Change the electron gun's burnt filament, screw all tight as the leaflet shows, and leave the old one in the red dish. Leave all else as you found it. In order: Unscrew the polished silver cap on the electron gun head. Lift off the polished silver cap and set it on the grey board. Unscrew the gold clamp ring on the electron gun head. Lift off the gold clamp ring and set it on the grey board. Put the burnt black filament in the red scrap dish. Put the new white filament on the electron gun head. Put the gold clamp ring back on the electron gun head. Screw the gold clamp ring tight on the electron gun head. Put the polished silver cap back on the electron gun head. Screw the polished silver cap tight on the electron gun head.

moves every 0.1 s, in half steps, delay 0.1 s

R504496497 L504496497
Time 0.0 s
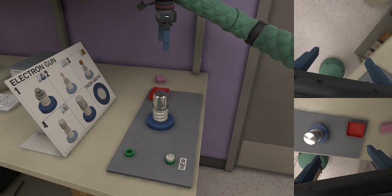C531 R513567473500600500490500600110e622566507 L428561297500600500490500600110e511557216

R503500490500512500500
R501508480500530500500e486502497
R499518468500550500500e483506498 L503498499
R496524455500568500500e481502497
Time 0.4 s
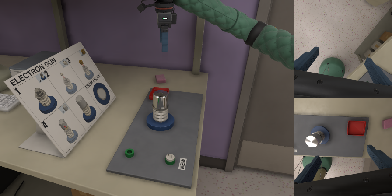C531 R513568470500600500504500600110e622566507 L428561297500600500490500600110e511557216

R496530446500580500500
R498532443500590500500
R498536438500596500500
R497536436499600502500
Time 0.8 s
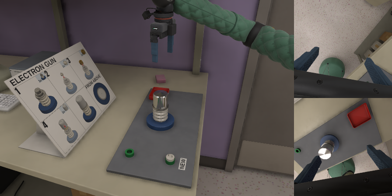C531 R512574461501600500552500585110e620567507 L428561297500600500490500600110e511557216

R496538437499600502500
R497538440500598500500
R498536443500596500500
R498534452499586502500
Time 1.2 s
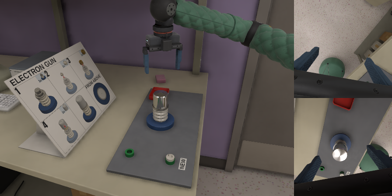C531 R511584447501600500598499521110e616566507 L428561297500600500490500600110e511557216

R499532463499576502500
R500528473500562500500
R502522483500548500500
R503518490499534502500
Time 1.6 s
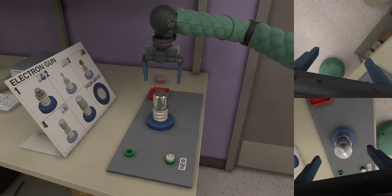C531 R510591440501600500596500471110e614564506 L428561297500600500490500600110e511557216

R502510496499520502500
R501502498500510500500
hold
hold
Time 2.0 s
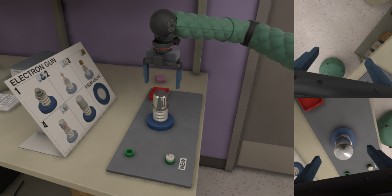C531 R510594439500600500591500458110e614565506 L428561297500600500490500600110e511557216

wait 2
R504496497
R506494497
hold
R504494497
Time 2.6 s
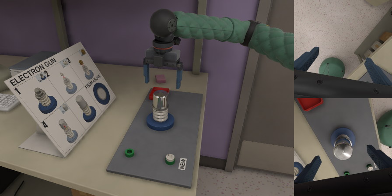C531 R511593439500600500591500458110e614565506 L428561297500600500490500600110e511557216

hold
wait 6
R497514494500500500464
R493532487
R493544487
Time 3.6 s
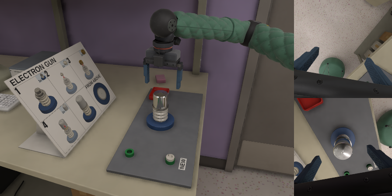C531 R510594439500600500591500458110e614565506 L428561297500600500490500600110e511557216

R496548491
R500546496
R504538497
R503524499e494508499 Le495502513
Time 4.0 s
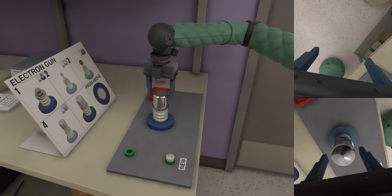C531 R509604437501600500591499458074e613565506 L428561297500600500490500600110e511557216

R503514499
R501506498
hold
hold
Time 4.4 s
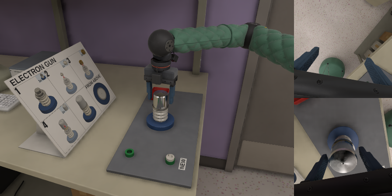C531 R509609437500600500591500458074e614567506 L428561297500600500490500600110e511557216

R503496499500500500460
R503496499500500500460
R503498499500500500460
R504498497500500500460
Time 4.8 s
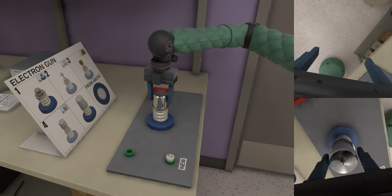C531 R509609437501600500591499458056e614567506 L428561297500600500490500600110e511557216

R501496498500500500490
R501496498500500500490
R501498498500498500490
R501500498500484500500
R501504498500464500500
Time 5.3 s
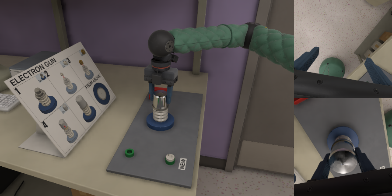C531 R509609437500600500591500459055e614567506 L428561297500600500490500600110e511557216

R501504498500430500500
R501504498500400500500
R501504498500386500500
R501504498500382500500
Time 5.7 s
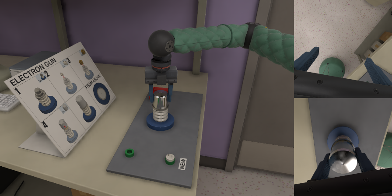C531 R509609437500600500599500512055e614567506 L428561297500600500490500600110e511557216

R501504498500384500500
R501502498500384500500
R501500498500384500500
R501498498500382500500
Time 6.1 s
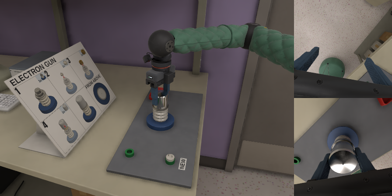C531 R509609437500600500557500582055e614568506 L428561297500600500490500600110e511557216

R501498498500384500500
R501498498500384500500
R501496498500382500500e491486500
R501496498500380500500
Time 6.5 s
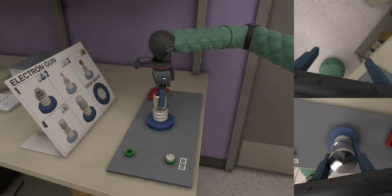C531 R509609437500600500478500597055e614568506 L428561297500600500490500600110e511557216

R501496498500384500500
R503496499500384500500
R501496498500382500500
R501496498500384500500
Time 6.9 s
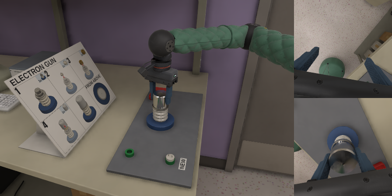C531 R509609437500600500413500549055e614568506 L428561297500600500490500600110e511557216

R501496498500384500500
R501496498500384500500
R503496499500382500500e488482501
R503496499500382500500
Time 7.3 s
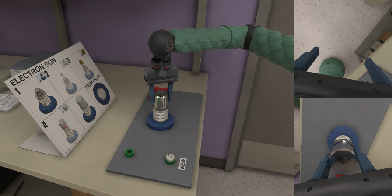C531 R509609437500600500405500468055e614569506 L428561297500600500490500600110e511557216

R501496498500384500500
R501496498500384500500
R501496498500386500500
R501496498500390500500
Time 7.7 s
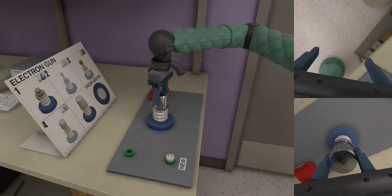C531 R509609437500600500461500408055e614568506 L428561297500600500490500600110e511557216

R501496498500430500500
hold
hold
hold
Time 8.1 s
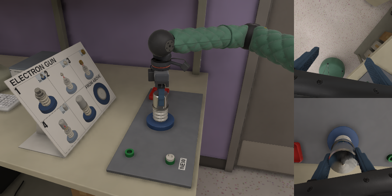C531 R509609437500600500501500400055e614568506 L428561297500600500490500600110e511557216

R501496498500500500514
R501496498500500500510
hold
hold
R503496499500524500500
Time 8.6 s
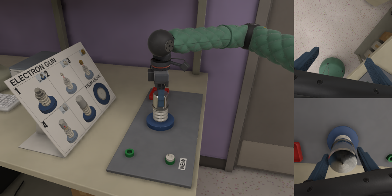C531 R509609437500600500502500400065e614568506 L428561297500600500490500600110e511557216

R503496499502566501500
R503498499502598501500
R504498497500608500500
R504496497500610500500
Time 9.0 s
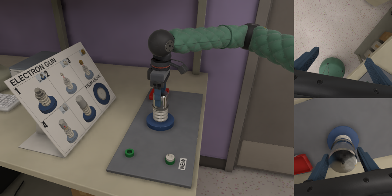C531 R509609437500600500462500408065e614568506 L428561297500600500490500600110e511557216

R503496499500610500500
R501496498500610500500e488484501
R503496499500610500500
R503496499500608500500
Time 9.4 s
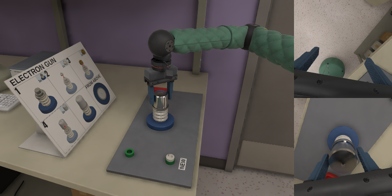C531 R509609437500600500407500463065e614568506 L428561297500600500490500600110e511557216

R503496499500608500500
R501496498500612500500
R502496496500612500500
R501496498500610500500
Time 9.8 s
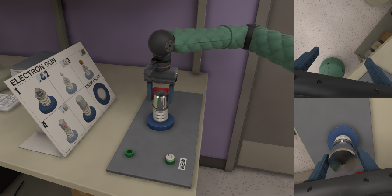C531 R509609437500600500408500539065e614568506 L428561297500600500490500600110e511557216

R503496499500608500500e492484503
R503498499500610500500
R504498497500610500500
R501494498500612500500
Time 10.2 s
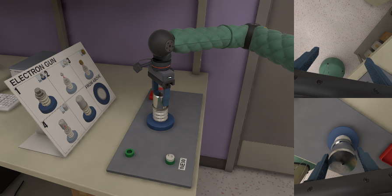C531 R509609437500600500463500593065e614568506 L428561297500600500490500600110e511557216

R503496499500610500500
R503496499500610500500
R504496497500608500500
R501496498500608500500
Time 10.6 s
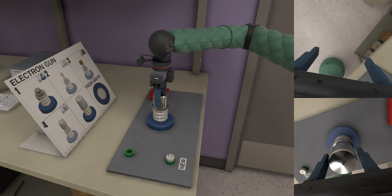C531 R509609437500600500533500595065e614568506 L428561297500600500490500600110e511557216

R503498499500608500500
R503498499500610500500
R504496497500612500500e490484502
R501494498500612500500
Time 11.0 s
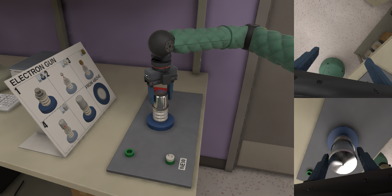C531 R509609437500600500589500545065e614569506 L428561297500600500490500600110e511557216

R502496496500610500500
R501496498500588500500
R503496499500544500500
hold
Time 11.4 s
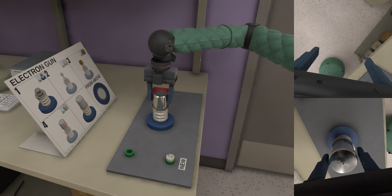C531 R509609437500600500593500463065e614568506 L428561297500600500490500600110e511557216

hold
R503498499500498500460
R503498499500500500460
R503496499502500501460
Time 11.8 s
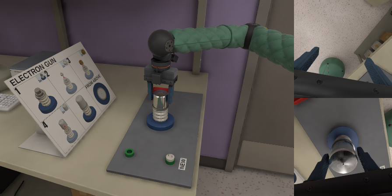C531 R509609437500600500591500458065e614568506 L428561297500600500490500600110e511557216

R501496498502500501490
R501496498500474500490
R501496498500430500490
R501496498500396500500
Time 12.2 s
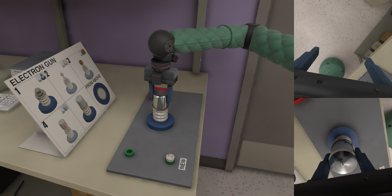C531 R509609437501600500591500459055e614568506 L428561297500600500490500600110e511557216

R501496498500386500500
R501496498500382500500
R501496498500386500500
R503496499500386500500e492484503
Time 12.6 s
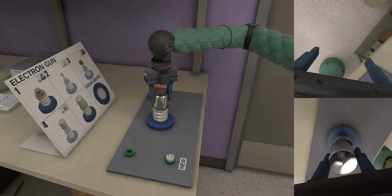C531 R509609437500600500592500540055e614568506 L428561297500600500490500600110e511557216

R503496499500384500500
R503496499500384500500
R503496499500384500500
R503496499500384500500
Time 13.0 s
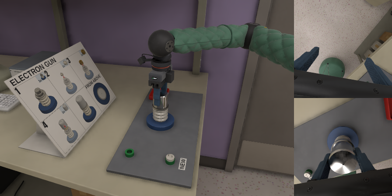C531 R509609437500600500533500595055e614568506 L428561297500600500490500600110e511557216

R503496499500384500500
R503496499500384500500
R503496499500384500500
R503496499500384500500
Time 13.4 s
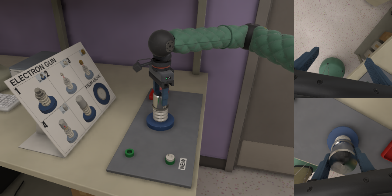C531 R509609437500600500461500592055e614568506 L428561297500600500490500600110e511557216

R503496499500382500500
R503496499500384500500
R503496499500382500500e487482500
R503496499500384500500
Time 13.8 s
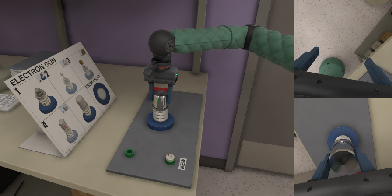C531 R509609437500600500403500523055e614569506 L428561297500600500490500600110e511557216

R503496499500384500500
R502496501500382500500
R502496501500382500500
R502496501500384500500
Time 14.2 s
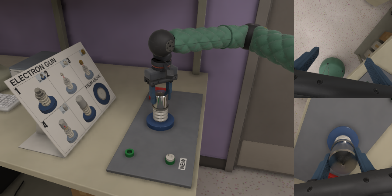C531 R509609437500600500418500443055e614568506 L428561297500600500490500600110e511557216

R500496500500386500500
R501496498500408500500
R501496498500452500500
hold
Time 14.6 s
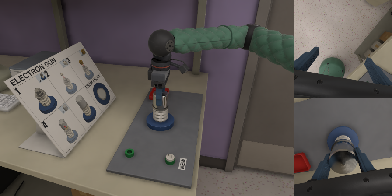C531 R509609437500600500482500402055e614569506 L428561297500600500490500600110e511557216

hold
R501496498500500500514
R501496498500500500511
hold
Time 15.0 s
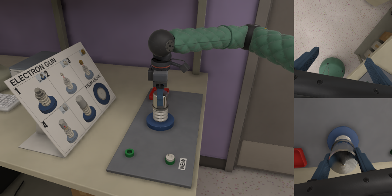C531 R509609437500600500488500401056e614569506 L428561297500600500490500600110e511557216

R503496499
R503496499502510501500
R503496499502548501500
R503496499500590500500e490484502
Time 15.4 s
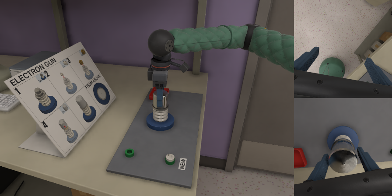C531 R509609437500600500486500401066e614569506 L428561297500600500490500600110e511557216

R503496499500612500500
R504498497500616500500
R502496496500616500500
R501496498500618500500
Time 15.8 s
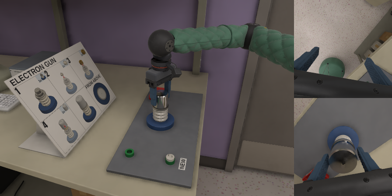C531 R509609437500600500425500434066e614568506 L428561297500600500490500600110e511557216

R501494498500616500500
R503496499500614500500
R503498499500616500500
R503496499500616500500e490484502
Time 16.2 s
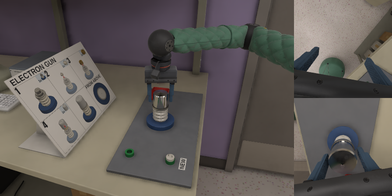C531 R509609437500600500401500513066e614568506 L428561297500600500490500600110e511557216

R503496499500614500500
R504498497500614500500
R501496498500618500500
R501496498500614500500
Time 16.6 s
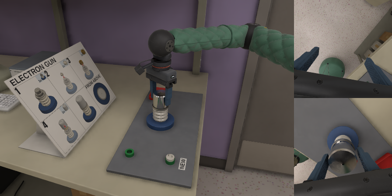C531 R509609437500600500435500576066e614568506 L428561297500600500490500600110e511557216

R503496499500616500500
R504496497500614500500
R503496499500614500500
R501496498500616500500
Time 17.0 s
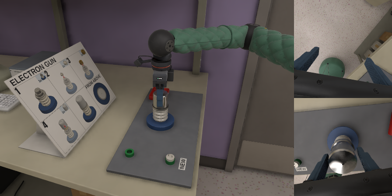C531 R509609437500600500523500597066e614568506 L428561297500600500490500600110e511557216

R503496499500616500500
R504496497500616500500e490484502
R504496497500614500500
R502496496500614500500
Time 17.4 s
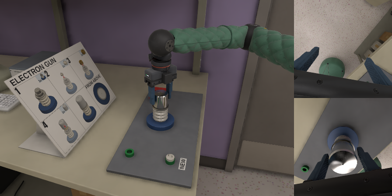C531 R509609437500600500588500547066e614568506 L428561297500600500490500600110e511557216

R501494498500616500500
R503496499500608500500
R503498499500570500500
hold
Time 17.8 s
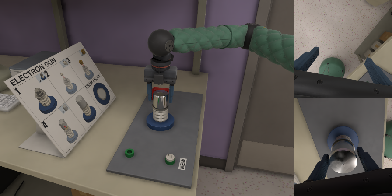C531 R509609437501600500595499469066e614568506 L428561297500600500490500600110e511557216

hold
R501496498502500501460
R503496499502500501460
R503496499500500500460
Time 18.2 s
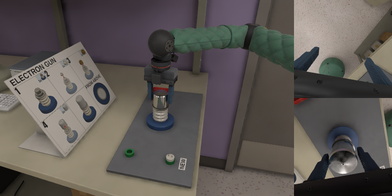C531 R509609437500600500591500458066e614568506 L428561297500600500490500600110e511557216

R503496499500500500460
R501496498500500500490
R501496498500500500490
R501496498500492500490
R501496498500454500500
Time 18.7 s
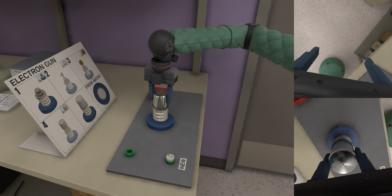C531 R509609437500600500591500458055e614568506 L428561297500600500490500600110e511557216

R501496498500412500500
R501496498500386500500
R501496498500384500500
R503496499500384500500e492484503
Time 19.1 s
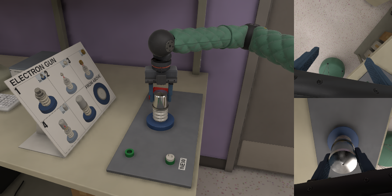C531 R509609437500600500600500509055e614568506 L428561297500600500490500600110e511557216

R503496499500384500500
R503496499500382500500
R501496498500380500500
R501496498500384500500
